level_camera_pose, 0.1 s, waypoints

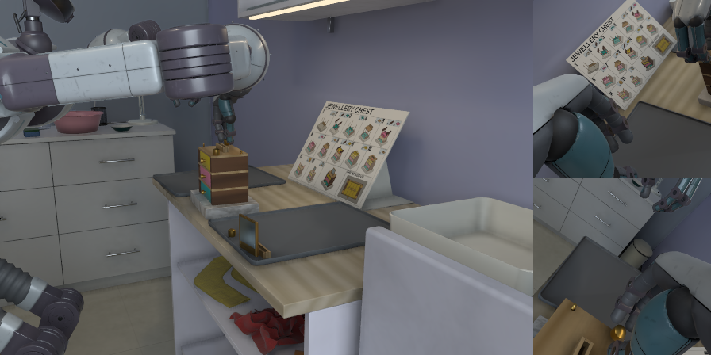R -112 199 1353, 4 100 5, -39 -3 92, 22, tips 21 37 153, 34 79 154, 9 80 155. L -273 117 1597, 6 100 0, -100 6 8, 28, tips 22 -34 153, 34 -83 155, 9 -82 154. Base. Camera 388, 0 23 97, 100 0 0
R472550588504600505461497592022t500500500i500500500m500500500 L432529649506600500400506508028t500500500i500500500m500500500 B500500500

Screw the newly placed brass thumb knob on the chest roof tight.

R472550589499600505416497555021 L432530649505600499400505508028m501500500 B500499500
